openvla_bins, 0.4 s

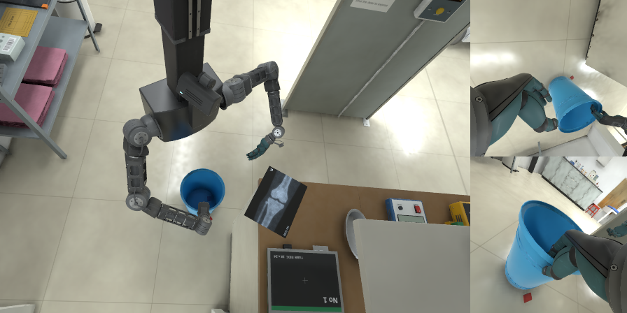R -200 320 1644, -14 33 93, 5 -94 34, 3, tips 15 38 124, 21 54 126, 4 57 125, -13 63 121. L 94 -2 1696, -85 46 -26, 5 -41 -91, 39, tips 15 -19 124, 21 -73 126, 4 -73 125, -12 -74 122. Base. Camera 1910, 15 -41 -90

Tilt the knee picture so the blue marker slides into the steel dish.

128 125 125 128 127 126 1 129 139 124 127 121 126 128 126 127 128 127 128 128 128 128 128 128 128 105 128 128 128 128 128 128 128 128 128 128 128 128 128 128 128
